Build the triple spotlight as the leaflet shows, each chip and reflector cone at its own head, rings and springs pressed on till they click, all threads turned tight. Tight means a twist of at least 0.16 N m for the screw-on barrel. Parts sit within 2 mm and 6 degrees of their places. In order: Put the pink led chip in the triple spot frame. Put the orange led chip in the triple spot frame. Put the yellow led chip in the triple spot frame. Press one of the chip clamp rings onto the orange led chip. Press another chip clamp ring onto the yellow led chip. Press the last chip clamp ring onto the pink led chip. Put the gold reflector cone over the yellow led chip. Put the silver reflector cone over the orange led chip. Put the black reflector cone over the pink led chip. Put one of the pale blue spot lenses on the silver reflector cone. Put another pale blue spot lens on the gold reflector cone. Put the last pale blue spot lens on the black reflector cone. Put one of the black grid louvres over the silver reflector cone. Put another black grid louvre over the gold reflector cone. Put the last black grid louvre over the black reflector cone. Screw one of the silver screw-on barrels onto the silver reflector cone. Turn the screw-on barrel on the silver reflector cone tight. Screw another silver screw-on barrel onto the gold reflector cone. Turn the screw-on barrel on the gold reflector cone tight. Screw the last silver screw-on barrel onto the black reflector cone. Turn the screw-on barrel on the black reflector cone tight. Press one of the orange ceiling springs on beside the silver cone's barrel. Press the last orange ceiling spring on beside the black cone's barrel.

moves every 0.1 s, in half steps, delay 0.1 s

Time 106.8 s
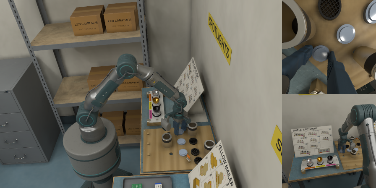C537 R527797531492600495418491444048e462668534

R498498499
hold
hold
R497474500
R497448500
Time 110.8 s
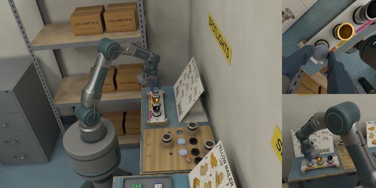C537 R493773618492600495418490444048e437658570

R497508497
R497506497
R497502497500500500510
R497500497500500500509
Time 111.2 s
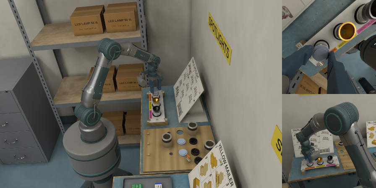C537 R493776618492600495418490444048e437659571

hold
hold
hold
hold
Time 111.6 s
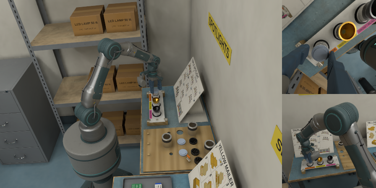C537 R493776618492600495418490444057e437659571

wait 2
R498480496
R498462493
R504456475501504498500
R512466453500510500503
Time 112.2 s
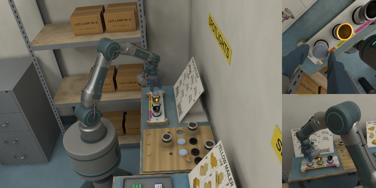C537 R493771617492600495418491444057e436657569

R523478426500518500500
R530488409500524500500
R533492398500530500500
R533496395498534499500
